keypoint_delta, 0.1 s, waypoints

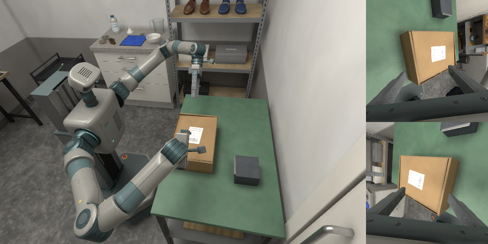R -30 730 552, 13 76 63, -14 65 -75, 122. L 20 716 906, -11 76 -64, -14 -65 -75, 120. Base. Camera 929, -5 71 70, 100 7 0

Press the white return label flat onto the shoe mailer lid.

R476476452499494504498503497 L503489521498497495502506508 B500501500
